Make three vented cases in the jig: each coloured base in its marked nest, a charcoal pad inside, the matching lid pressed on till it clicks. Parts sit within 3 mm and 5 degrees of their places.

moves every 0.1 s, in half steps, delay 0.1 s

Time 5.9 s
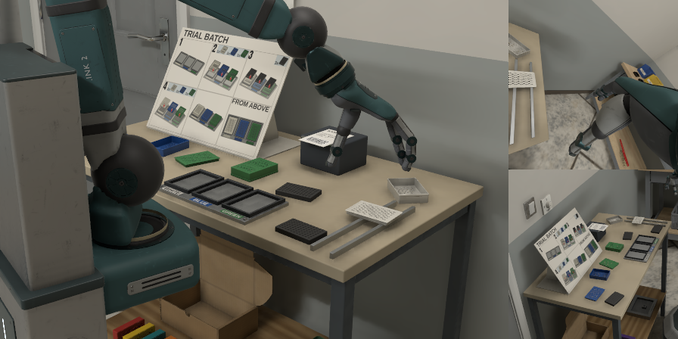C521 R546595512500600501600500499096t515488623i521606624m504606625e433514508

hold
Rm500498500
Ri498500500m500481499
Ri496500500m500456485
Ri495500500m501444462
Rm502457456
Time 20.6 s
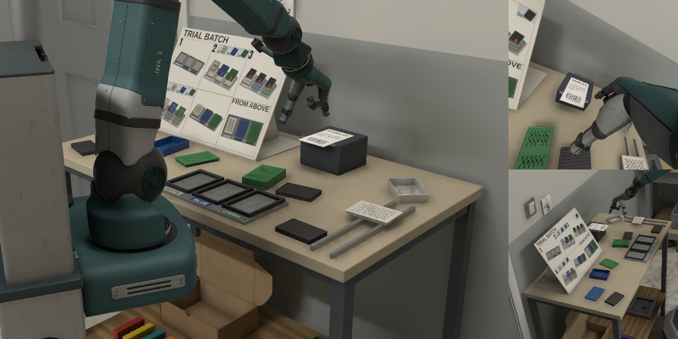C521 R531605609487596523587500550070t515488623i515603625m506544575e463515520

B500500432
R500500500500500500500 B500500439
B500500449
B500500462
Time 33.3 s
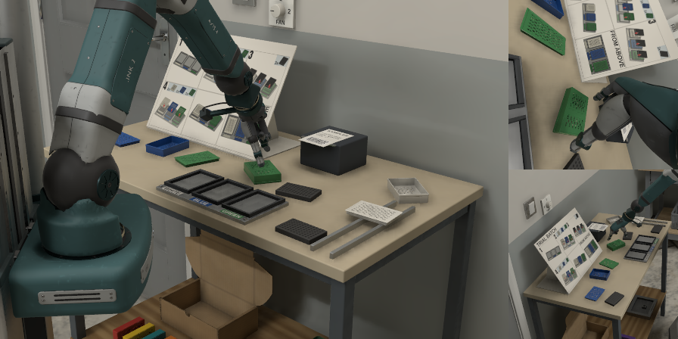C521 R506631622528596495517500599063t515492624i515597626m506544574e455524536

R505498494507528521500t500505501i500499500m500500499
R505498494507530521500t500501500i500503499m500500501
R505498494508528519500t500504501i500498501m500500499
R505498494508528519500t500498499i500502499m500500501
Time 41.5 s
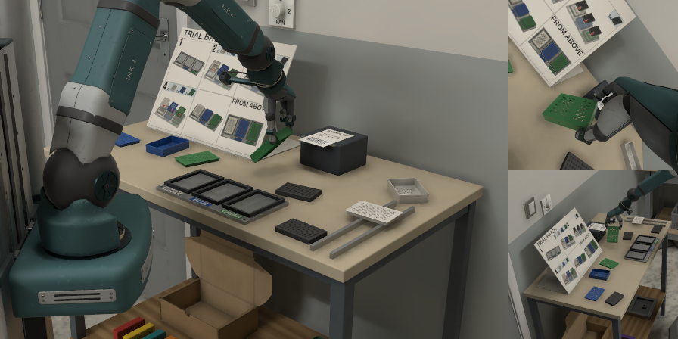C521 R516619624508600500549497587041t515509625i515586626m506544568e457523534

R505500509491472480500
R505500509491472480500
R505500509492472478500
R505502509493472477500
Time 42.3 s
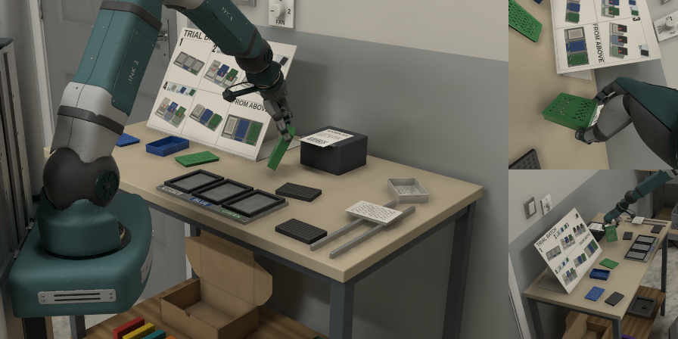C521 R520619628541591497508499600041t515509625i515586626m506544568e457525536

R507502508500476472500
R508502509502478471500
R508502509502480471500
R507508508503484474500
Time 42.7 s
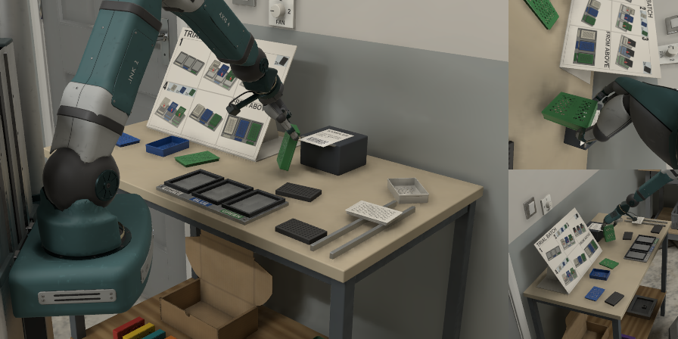C521 R522619630561579507489500599041t515509625i515586626m506544568e457525537

R505512507505488478500
R505520504503492487500
R502524501
R500518500
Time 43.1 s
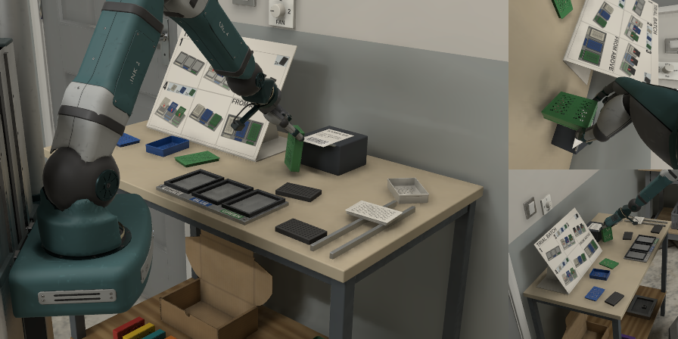C521 R524621632570570513481500598041t515509625i515586626m506544568e458526539

hold
R500502500500500500500
hold
R497500498
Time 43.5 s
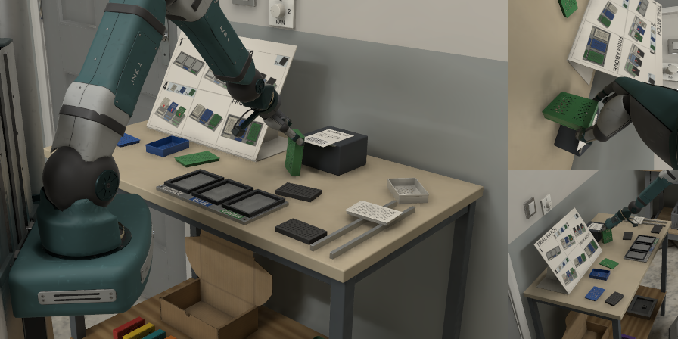C521 R524623632570570514481500598041t515509625i515585626m506544568e459527540

R478500493500498500500
R457502486500494500500
R448504482500494500500
R446510481500494500500
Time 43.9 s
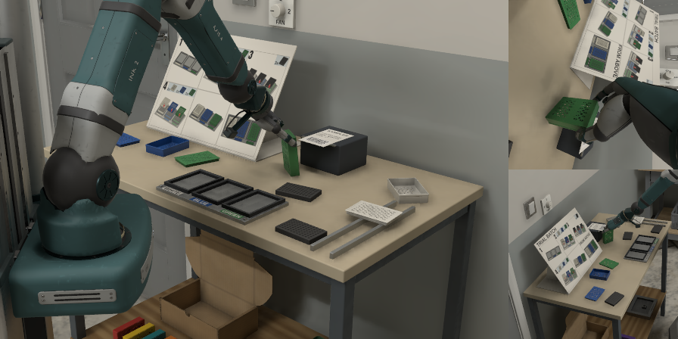C521 R517623630570570516478500598041t515509625i515586626m506544568e457525538

R447516483499494502500
R448524485499494502500
R454532484500494500500
R457538486500494500500
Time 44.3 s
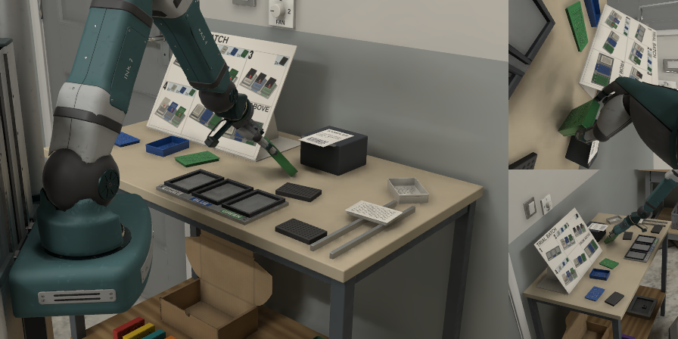C521 R506628626569570519473500596041t515509625i515585626m506544568e453523536

R463546489499494502500
R469550491
R479546494
R488540496500498500500t500504500i500497500
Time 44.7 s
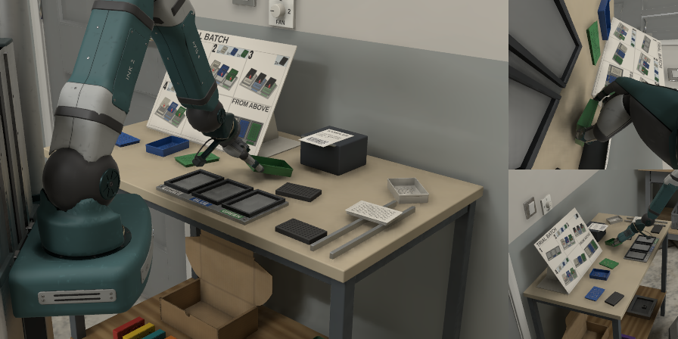C521 R499638624567571521470500595040t515509625i515585626m506544568e453525540

R493524499
hold
hold
hold
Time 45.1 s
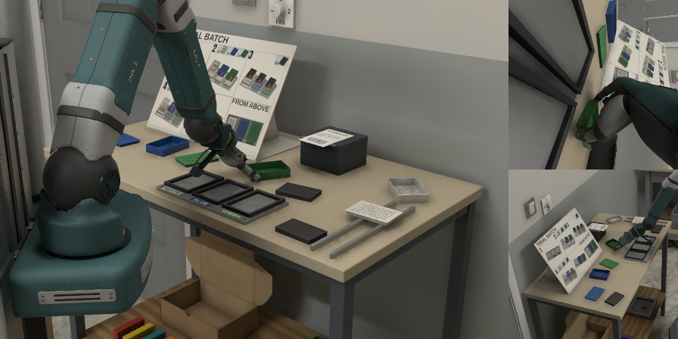C521 R498642624567571522469500595041t515509625i515586626m506544568e454527543

Rt500503500
R500498500t500501500i500499500
R500496500t500499500i500501500
Rt500497500i500503500
Rt500495500i500505500
Rt500492500i500507500m500500503
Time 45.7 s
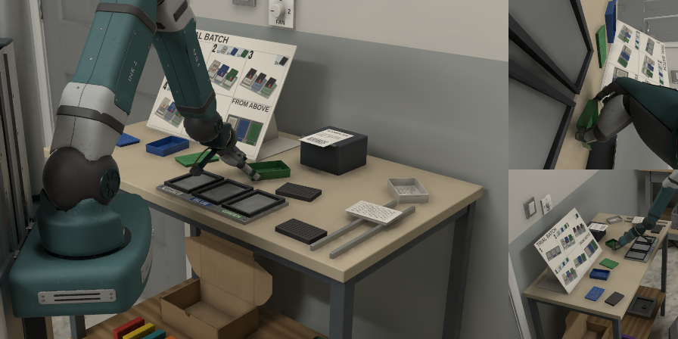C521 R498641624567571522469500595045t515506625i515589626m506544568e454527543

Rm500500504
Rm500500504
Rm500500503
hold
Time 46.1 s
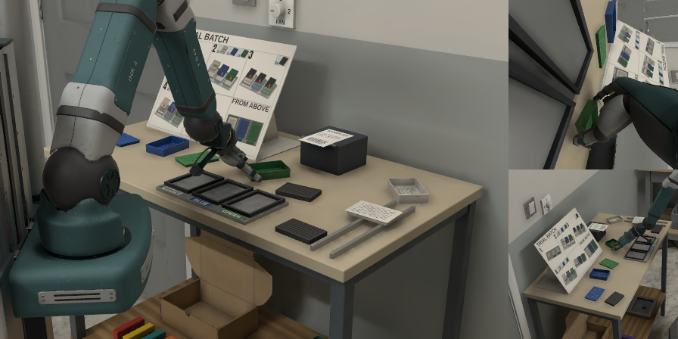C521 R498641624567571522469500595054t515500625i515594626m506543573e454527543

R501494498
R501474498m500500501
R500454500499502504500t500499500i500501500
R502456501497508513500
R506470502494514521500t500498500i500502500
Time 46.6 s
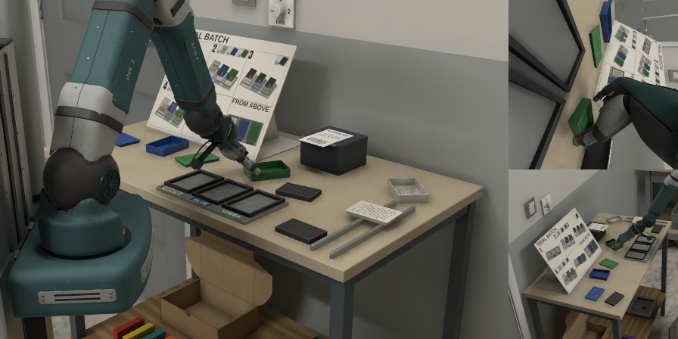C521 R498636623567571521470500595054t515500625i515594626m506543574e452525539

R509482505493518525500i500501500
R508486503495520526500t500498500i500501500
R508488503496522528500
R508490503496524528500i500501500
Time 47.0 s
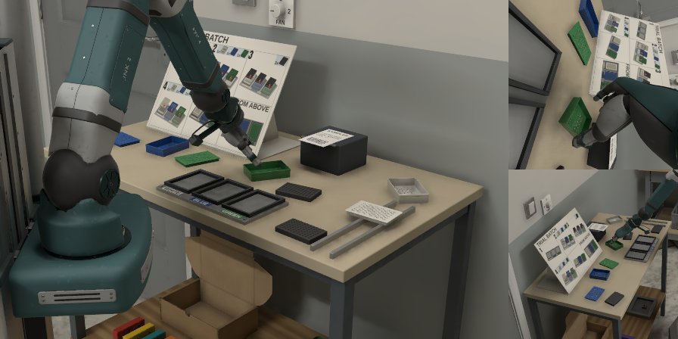C521 R499632624555583510482500598057t514498625i515596625m506543574e451523536

R508492503499526527500i500501500
R508494503500526526500t500498500i500502500
R508494503500526526500t501499500
R509496502501528524500t501498500
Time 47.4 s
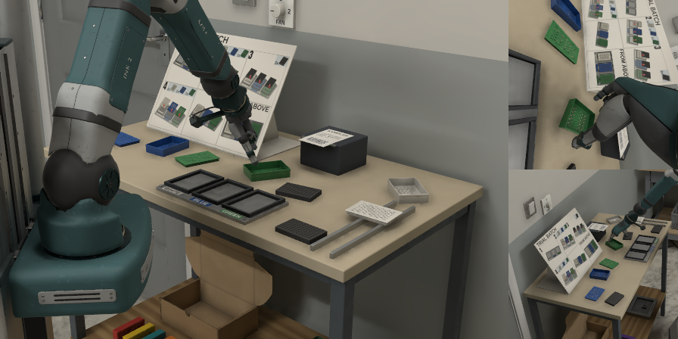C521 R500630624536593499504500600060t514496624i515598625m506543574e452523536

R509496502503528522500
R507496501504528521500i500501500
R507496501507528521500t500499500
R507496501507530521500t500499500i501501500
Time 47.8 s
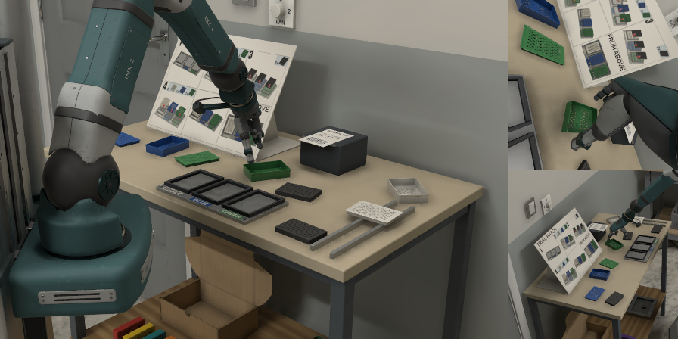C521 R501630624521598495522500597062t515495624i515599625m506543574e453524537

R507496501507530521500
R507498501508528519500t500499500i500501500
R507498501509528517500
R507498498512530517500t500499500i500501500
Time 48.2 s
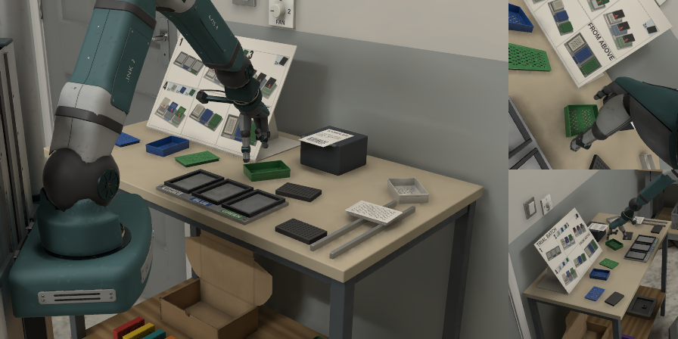C521 R502629625503600499546500589064t515493624i515601625m506543574e455524537

R507498498512530517500t500499500
R507498498512530517500t500499500i500501500
R507498498513528516500
R505498497516528515500t500499500i500502500
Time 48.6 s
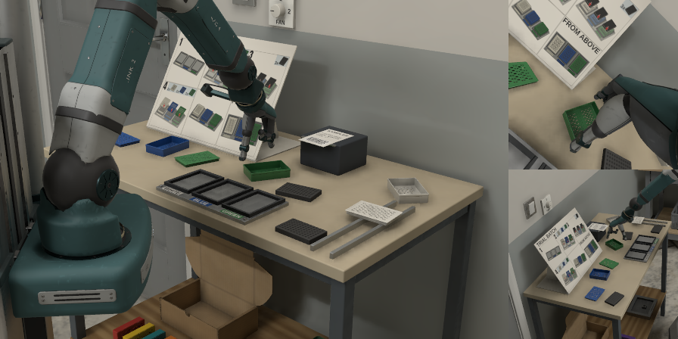C521 R502629625492599507563500578066t515492624i515601625m506543574e455524536

R505498497516528515500
R505498497516528515500t500498499i500502499
R505500497519528515500t500499500
R505500497520528513500t500499500i500502500
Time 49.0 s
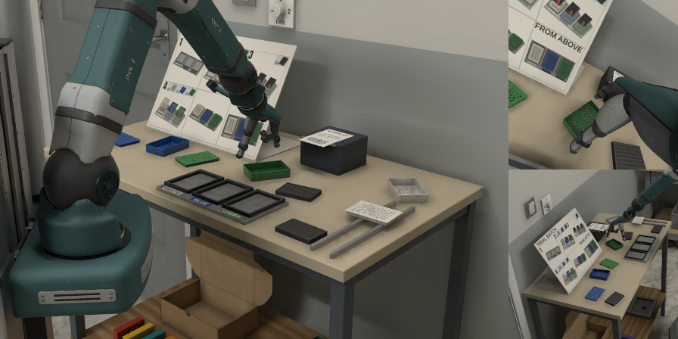C521 R503628625483596521578500562068t515491624i515602625m506543574e455523535

R505500497521526512500t500499500
R505500497521524512500i500502500
R505500497524524511500
R504500498525524510500t500498500
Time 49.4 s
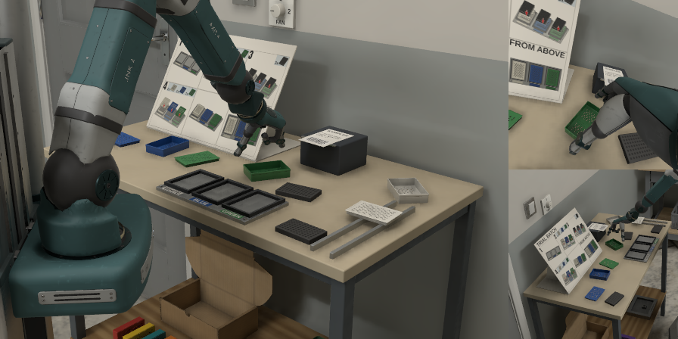C521 R504628625480590540589499546070t515489624i515605624m506543574e455523534

R502500497523520510500
R502502497519514508500
R502500497510508503500
R501500498504502501500
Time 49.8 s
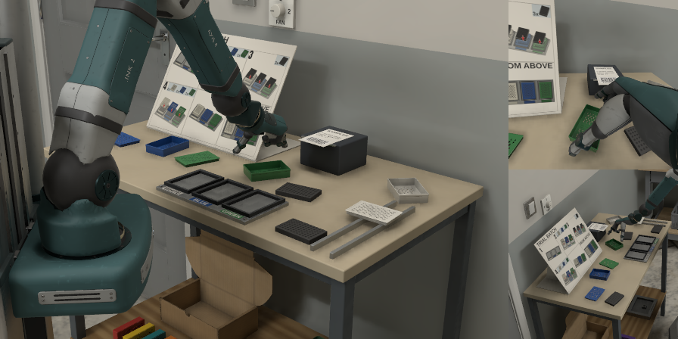C521 R505628625481580557595499532071t515488623i515604624m506543574e455523534

hold
R500500500500500500500
hold
hold
R499520502502500501500
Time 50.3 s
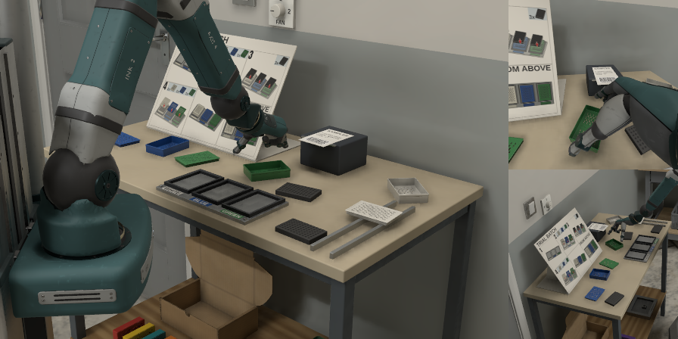C521 R505628625482579559595499530071t515488623i515604624m506543574e456523534

R499540502
R499546502502502501500
R499542502
R498534499503500500500
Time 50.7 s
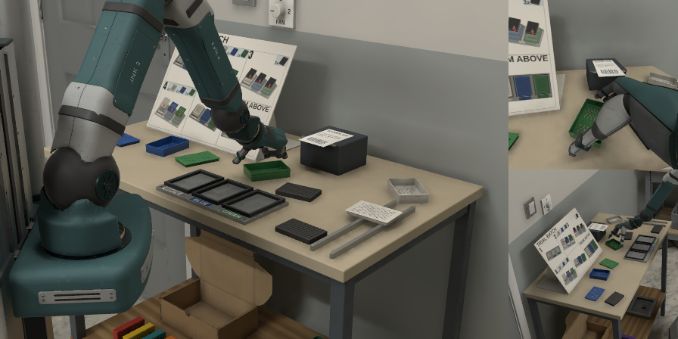C521 R504635626481578560595500530071t515488623i515604624m506543574e458526538

R500526500
R501516498500500500500i500502499
hold
R497508500i497501499
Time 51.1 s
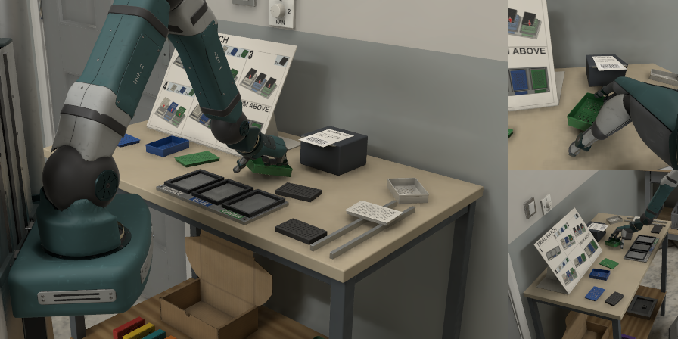C521 R505639626483577561595498530071t515488623i518604624m506543574e460528541

Rt500505501i497499500
hold
Rt500506501
Rt500507500
Rt500506500
Rt500506500
Rt500506500
Rt500507500
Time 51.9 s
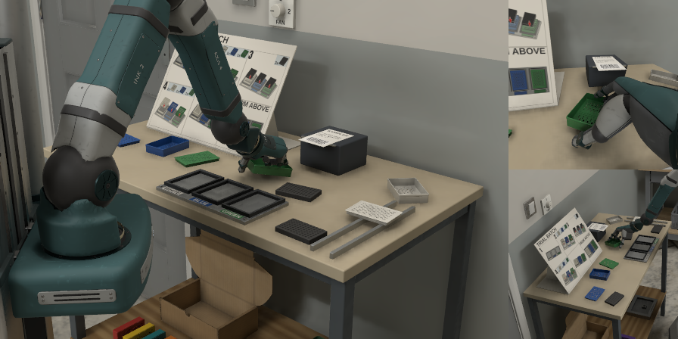C521 R505639626483577561595498530060t515499624i518604625m506543574e461529541

Rt500507500
Rt500507500
Rt500507500
Rt500505500i497495501m500500499
Rt500505500i497493502m500500497
hold
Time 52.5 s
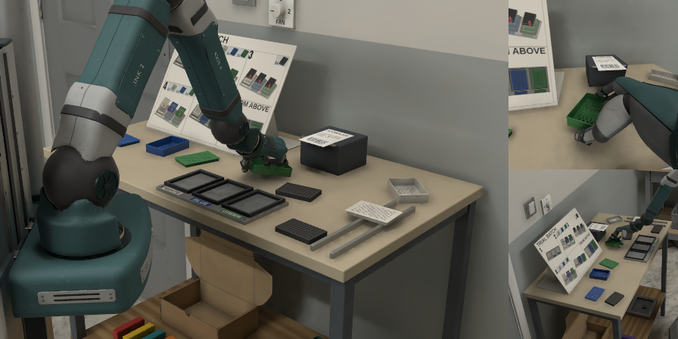C521 R505639626483577561595498530052t515506624i518604624m506543574e460529541

Rm500500497
Rm500500497
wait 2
Rt500503501i498494502
R494506501t500494501i498497500m500500502
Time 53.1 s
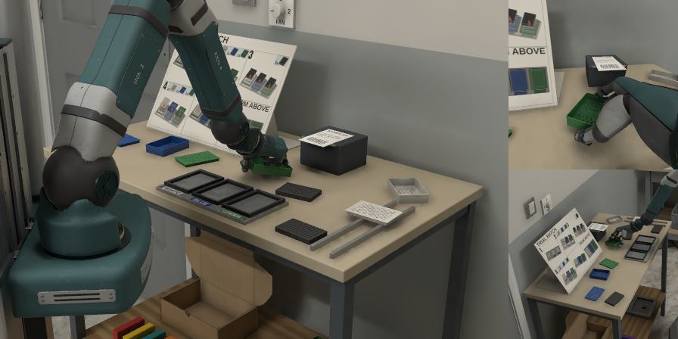C521 R505639626483577561595498530053t515506624i518604625m506543569e461529541

R494504501t500486500i498500500m500500504
R496502502t500484499i497502499m500500505
Rt500487498
Ri497502499
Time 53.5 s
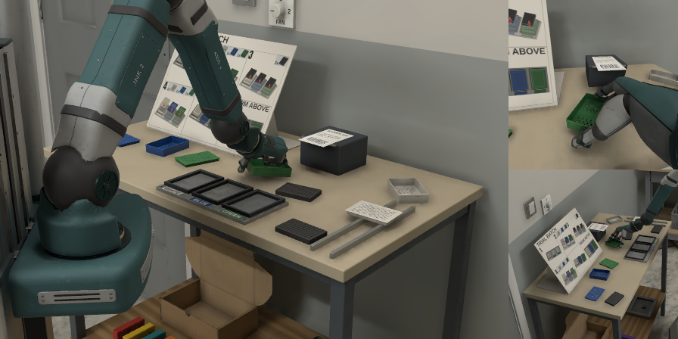C521 R505639626483577561595498530065t515494625i518604625m506543573e460528541

Ri497502499
Ri496502499
hold
hold
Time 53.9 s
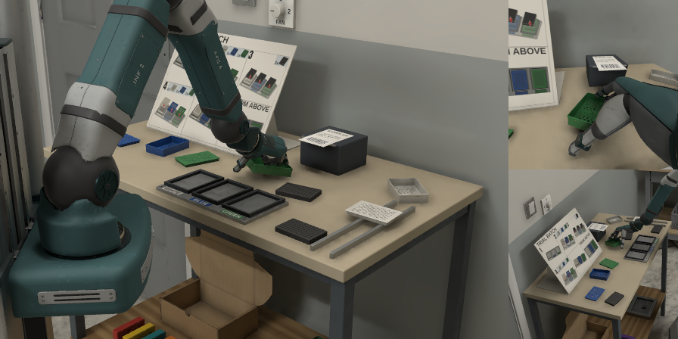C521 R505639626482577561595498530072t515488623i516606624m506543574e460528541

R498476499
R498452499i496500499
R498444499497500500500i499499500
R500454500496498499500i502500500
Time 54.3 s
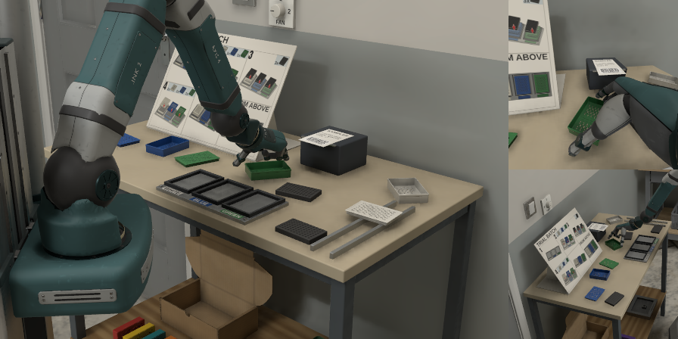C521 R504632626482578560595499530072t515488623i513605624m506543574e457525536

R502474501
R500490500i502503499
R500498500
hold
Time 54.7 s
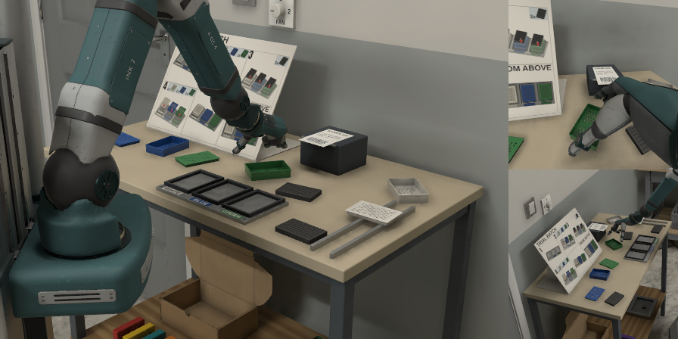C521 R505628626482579559595499531070t515488623i515602625m506543574e456523534

hold
R510518503504504501500
R519536508510508503500
R519544508510508503500
R512542504506506502500
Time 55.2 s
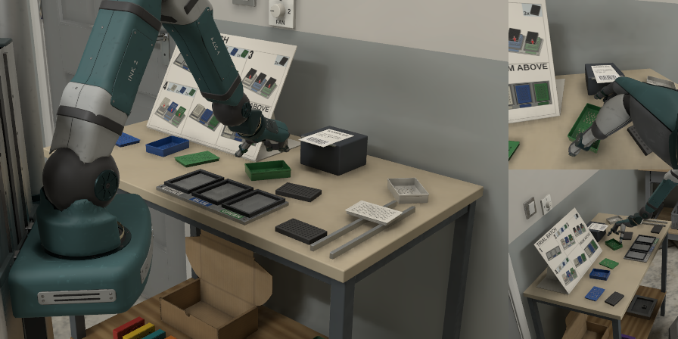C521 R507633627483576563596499527070t515488623i515602625m506543574e460527539

R506536499504504501500
R503530500
R501518498
hold
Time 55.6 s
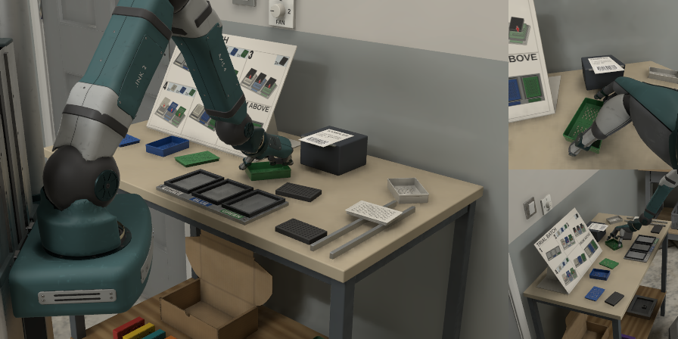C521 R508639627484574565597499525070t515488623i515602625m506543574e462530542

hold
Rt500505501i500496500
hold
Rt500501500i499500500
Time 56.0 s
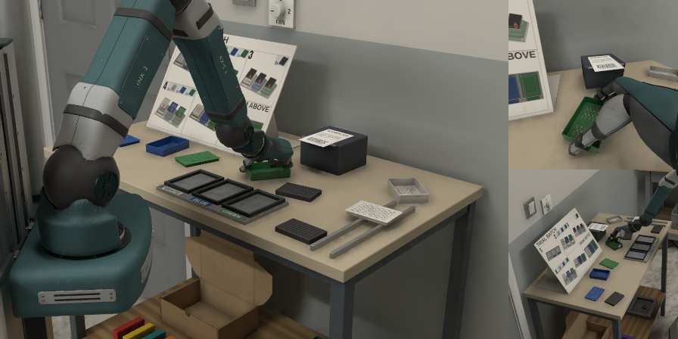C521 R508640627484574565597499525068t515489623i516599626m506543574e462530543

Rt500504501i499500500m500500498
Rt500505502m500500497
Rt500507503i500496501m500500497
Rt500506502i501495501m500500497
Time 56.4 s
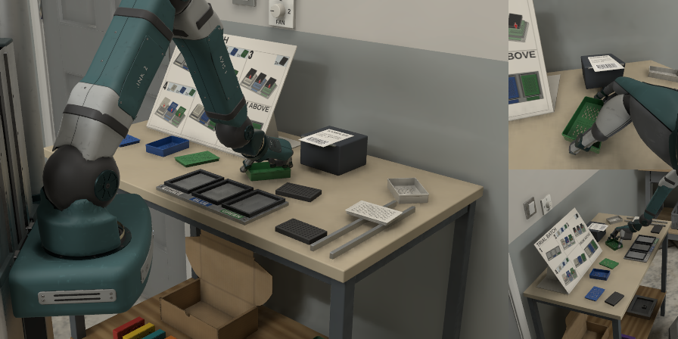C521 R508640627484574565597499525068t515489623i515600625m506543572e462530543

Rm500500497
Ri500495501
hold
R500498500
R500496500
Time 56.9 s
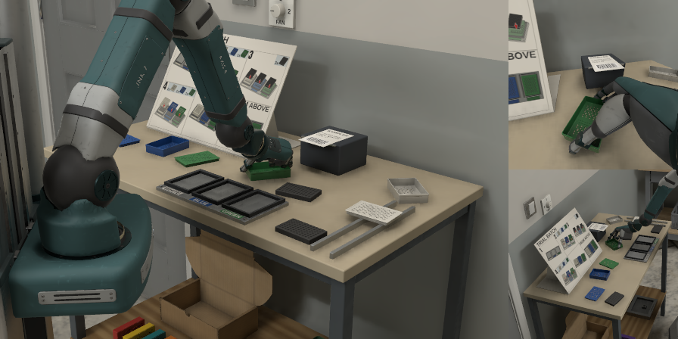C521 R508640627484574565597499525067t516490624i515599626m506544569e462530543

hold
hold
R500498500
R500494500
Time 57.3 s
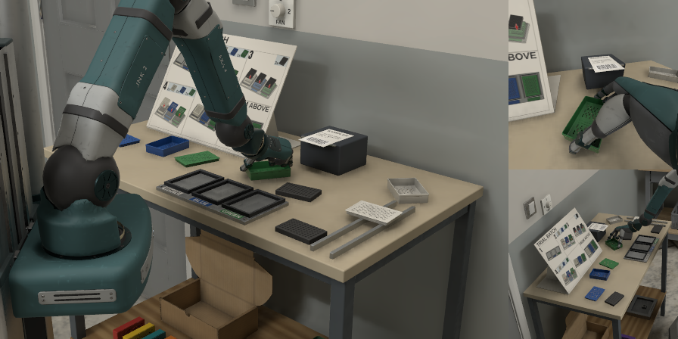C521 R508640627484574565597499525067t515490624i515600625m506543569e462530542

R500484500
R501470498t499504501m500500499
R497452490496498499500
R496442479490496497500
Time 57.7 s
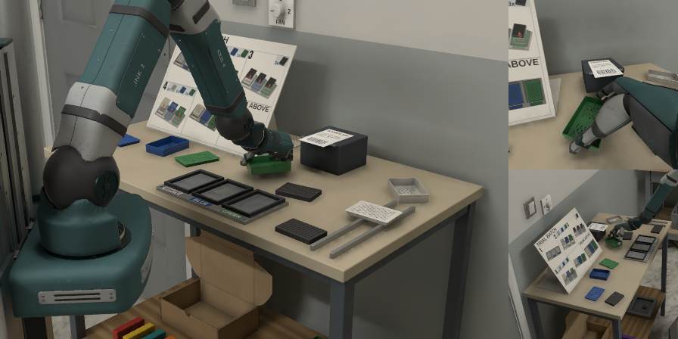C521 R508635627484574565597499525067t515490624i515600625m506544568e461528540

R491450460481492495500
R488468444475488493500
R486482440473484489500
R486488440474480487500
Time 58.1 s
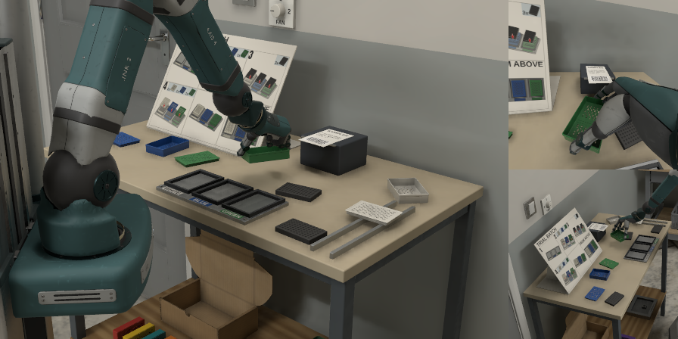C521 R506626617483584552595499532067t515490624i515599626m506543568e454521530

R486492443477480484500
R486496443478478483500
R486498443478478483500
R487498446481478482500
